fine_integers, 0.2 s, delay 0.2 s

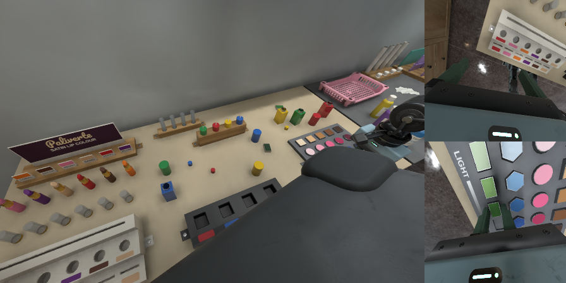R 194 -585 806, 1 0 -100, 98 -18 1, 25. L 335 370 978, 0 0 -100, 0 -100 0, 110. Base. Head -32 50. Camera 196 -41 1254, 55 -34 -77, -53 -85 0
19373,-58460,80554,24074,20117,181,2530,33469,36952,97797,31415,16,4,11000,0,0,0,-5595,8722

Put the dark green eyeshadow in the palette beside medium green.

19495,-58462,80992,24072,20118,187,2652,33487,36947,97795,31415,16,2,11000,3,-1,0,-5590,8721
